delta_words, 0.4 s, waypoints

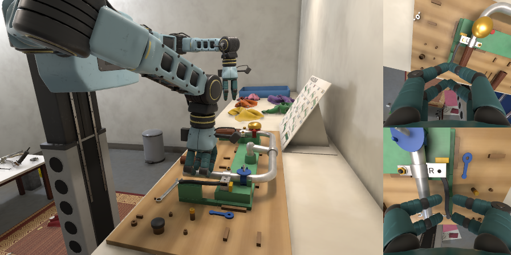R 9 279 547, -6 100 1, -29 0 -96, 14, tips 19 -15 109, 19 15 109, -19 15 109, -19 -15 109. L 158 159 1042, 0 100 0, -5 0 -100, 0, tips 19 6 128, 19 -3 126, -19 -3 126, -19 6 127. Base. Camera 364, -2 26 96, 100 6 0

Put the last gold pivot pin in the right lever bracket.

R right 0 open 1t500500500i500499500m500500500r500500500 L right 0 tipaway 0 open 3t500505502i500495503m500494502r500505502 B500500500
